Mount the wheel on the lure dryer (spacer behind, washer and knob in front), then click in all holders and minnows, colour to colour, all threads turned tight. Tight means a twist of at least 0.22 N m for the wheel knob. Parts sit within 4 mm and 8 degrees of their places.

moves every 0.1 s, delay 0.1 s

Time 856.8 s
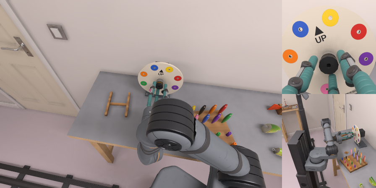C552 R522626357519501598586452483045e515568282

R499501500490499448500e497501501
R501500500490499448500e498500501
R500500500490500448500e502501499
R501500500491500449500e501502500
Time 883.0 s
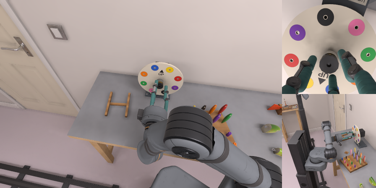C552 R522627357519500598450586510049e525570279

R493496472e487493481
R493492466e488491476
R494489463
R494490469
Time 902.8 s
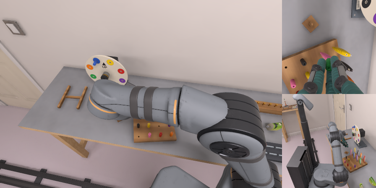C552 R485627331510585551446461575012e534557276

R440493518527500495500
R442500524527499495500
R443506529527499495500
R448512534527499495500
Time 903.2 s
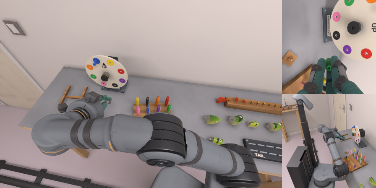C552 R459623339515559579443440556012e506572275

R453516539527499495500
R462520545526499495500
R470521548525499495500
R481518545520498496500
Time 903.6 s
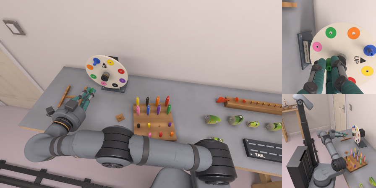C552 R439629355519523595438427530012e481595279

R489513539514498497500
R497508529508499498500
R501505519
R502502510
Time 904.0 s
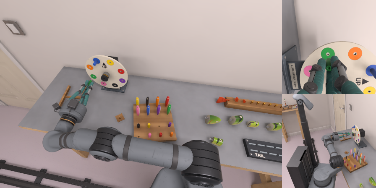C552 R433635370519500598435425513012e472613286

hold
hold
hold
hold
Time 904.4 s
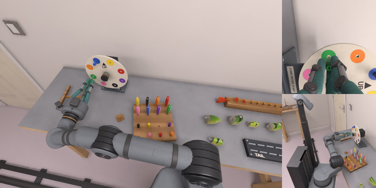C552 R433635373518500598435425512012e473613288

hold
R500500502
R500501504500499500500
R500501505
R501500504
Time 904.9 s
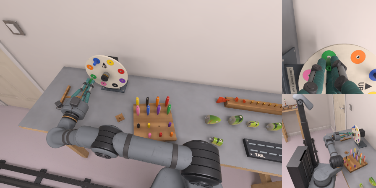C552 R433635374518500598435425512012e473614288

R501500505
R501500506
R502500508
R502500510
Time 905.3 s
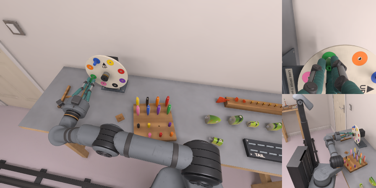C552 R434635376518500598435425512012e474614289

hold
hold
hold
R502501509
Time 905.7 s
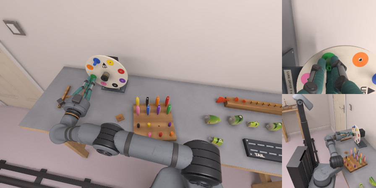C552 R434635378518500598435425512012e474614291

R504501514
R505501516
R506502518
R505502515
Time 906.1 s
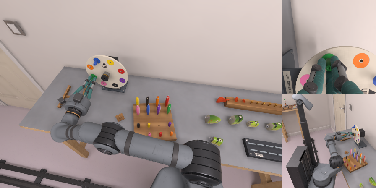C552 R434635379518500598435425511013e474615292

hold
R503501510
R502501506
R501501501
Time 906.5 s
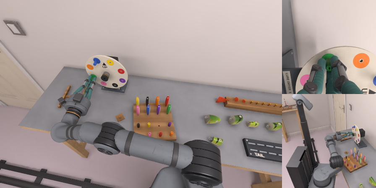C552 R434635379517500598435425511012e474615292

R500501498
R500501497
hold
hold
R500500497499500500516
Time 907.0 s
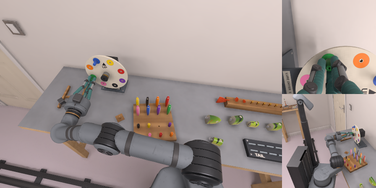C552 R434635378517500598435425511012e474614291

hold
R499500497
hold
hold
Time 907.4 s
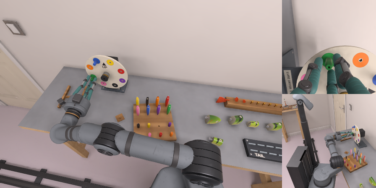C552 R434635378517500599435425512029e474614290

hold
R500500496
R498500490
R498501479497500500500
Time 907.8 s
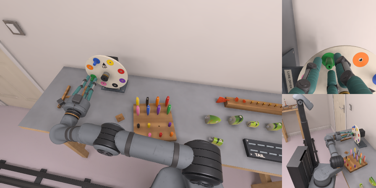C552 R434635376517500598435425512029e474614290

R499502467492501501500
R504504459486501502500
R512506458480500503500
R520506461475500503500
